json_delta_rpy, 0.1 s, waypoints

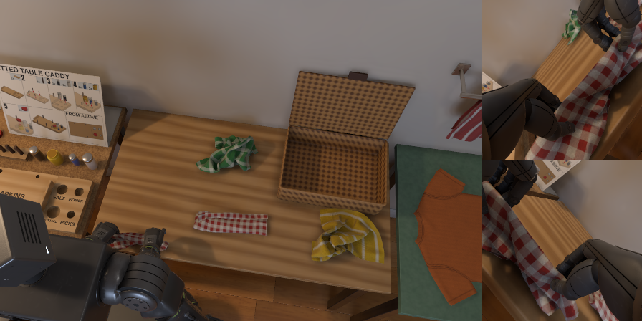R 283 -87 50, 17 0 -99, 96 21 16, 0, tips 14 30 104, 18 43 106, 4 43 105, -10 39 102, -23 62 92. L 278 52 50, 17 0 -99, -95 27 -17, 3, tips 13 -25 105, 18 -42 105, 3 -39 105, -11 -41 103, -23 -40 92. Base. Camera -51 -435 1420, 45 6 -89, 15 -99 1

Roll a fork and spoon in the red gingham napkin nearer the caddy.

{"right": {"position": {"x": 12.8, "y": -0.2, "z": -10.5}, "rotation": {"roll": 0.2, "pitch": -7.2, "yaw": 0.0}, "thumb": {"thumb_x": 0.0, "thumb_y": 9.5, "thumb_z": -3.0}, "index": {"index_x": -0.7, "index_y": -5.0, "index_z": -1.8}, "middle": {"middle_x": 0.0, "middle_y": -2.4, "middle_z": -0.9}, "ring": {"ring_x": -0.5, "ring_y": 0.9, "ring_z": 0.3}, "little": {"little_x": -0.8, "little_y": 0.7, "little_z": 0.0}}, "left": {"position": {"x": 14.1, "y": 0.0, "z": -10.1}, "rotation": {"roll": 0.2, "pitch": -7.1, "yaw": 0.0}, "grip": 0.00, "thumb": {"thumb_x": 0.1, "thumb_y": -16.0, "thumb_z": -4.7}, "index": {"index_x": -0.7, "index_y": 5.2, "index_z": -2.7}, "middle": {"middle_x": 0.3, "middle_y": 2.4, "middle_z": -1.4}, "ring": {"ring_x": 0.7, "ring_y": 3.4, "ring_z": -1.4}, "little": {"little_x": 0.1, "little_y": 0.0, "little_z": 0.0}}, "base": {"forward": -0.1, "left": -0.1, "turn_left": 0.0}}
